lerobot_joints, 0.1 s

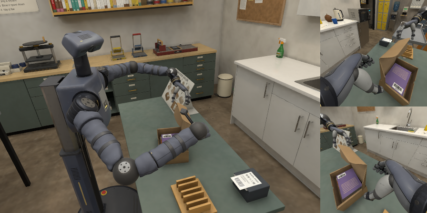R joints 51 51 -43 88 105 -66 0, 555 -194 1044, -31 54 -79, 84 54 4, 79, tips 15 0 124, 21 94 125, 4 94 125, -12 94 122, -27 93 108. L joints 77 57 -83 88 125 -50 -7, 558 177 1043, -31 -53 -79, -83 55 -4, 79, tips 15 1 125, 21 -94 126, 4 -94 125, -13 -94 122, -27 -94 108. Torso joints 747. Base. Camera 348 -1027 1664, 6 88 -47, 99 -10 -6
{"right_j1.pos": 51.4, "right_j2.pos": 51.1, "right_j3.pos": -43.3, "right_j4.pos": 88.0, "right_j5.pos": 105.0, "right_j6.pos": -66.3, "right_j7.pos": 0.0, "right_grip.pos": 82, "right_thumb_x.pos": 15.2, "right_thumb_y.pos": -0.1, "right_thumb_z.pos": 124.5, "right_index_x.pos": 21.3, "right_index_y.pos": 94.2, "right_index_z.pos": 125.5, "right_middle_x.pos": 3.8, "right_middle_y.pos": 93.7, "right_middle_z.pos": 125.4, "right_ring_x.pos": -12.3, "right_ring_y.pos": 93.9, "right_ring_z.pos": 121.7, "right_little_x.pos": -27.0, "right_little_y.pos": 92.6, "right_little_z.pos": 107.9, "left_j1.pos": 77.2, "left_j2.pos": 56.6, "left_j3.pos": -82.6, "left_j4.pos": 87.9, "left_j5.pos": 125.3, "left_j6.pos": -50.3, "left_j7.pos": -7.1, "left_grip.pos": 83, "left_thumb_x.pos": 15.0, "left_thumb_y.pos": 0.7, "left_thumb_z.pos": 124.6, "left_index_x.pos": 21.0, "left_index_y.pos": -93.7, "left_index_z.pos": 125.7, "left_middle_x.pos": 4.0, "left_middle_y.pos": -93.8, "left_middle_z.pos": 125.3, "left_ring_x.pos": -12.7, "left_ring_y.pos": -94.2, "left_ring_z.pos": 122.0, "left_little_x.pos": -26.9, "left_little_y.pos": -93.6, "left_little_z.pos": 107.5, "t1.pos": 747.2, "forward.pos": 0.0, "left.pos": 0.0, "turn_left.pos": 0.0}

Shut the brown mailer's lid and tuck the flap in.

{"right_j1.pos": 55.7, "right_j2.pos": 45.1, "right_j3.pos": -44.5, "right_j4.pos": 78.4, "right_j5.pos": 106.9, "right_j6.pos": -74.2, "right_j7.pos": -10.6, "right_grip.pos": 84, "right_thumb_x.pos": 15.1, "right_thumb_y.pos": -0.9, "right_thumb_z.pos": 124.5, "right_index_x.pos": 21.3, "right_index_y.pos": 94.9, "right_index_z.pos": 125.5, "right_middle_x.pos": 3.9, "right_middle_y.pos": 94.5, "right_middle_z.pos": 125.4, "right_ring_x.pos": -12.3, "right_ring_y.pos": 95.8, "right_ring_z.pos": 121.7, "right_little_x.pos": -27.9, "right_little_y.pos": 96.2, "right_little_z.pos": 106.0, "left_j1.pos": 77.8, "left_j2.pos": 50.0, "left_j3.pos": -82.1, "left_j4.pos": 77.7, "left_j5.pos": 129.7, "left_j6.pos": -59.0, "left_j7.pos": -18.3, "left_grip.pos": 84, "left_thumb_x.pos": 15.2, "left_thumb_y.pos": 0.9, "left_thumb_z.pos": 124.6, "left_index_x.pos": 21.0, "left_index_y.pos": -95.3, "left_index_z.pos": 125.7, "left_middle_x.pos": 4.0, "left_middle_y.pos": -94.6, "left_middle_z.pos": 125.2, "left_ring_x.pos": -12.6, "left_ring_y.pos": -95.0, "left_ring_z.pos": 122.0, "left_little_x.pos": -27.4, "left_little_y.pos": -95.5, "left_little_z.pos": 107.0, "t1.pos": 747.1, "forward.pos": 0.0, "left.pos": 0.0, "turn_left.pos": 0.0}
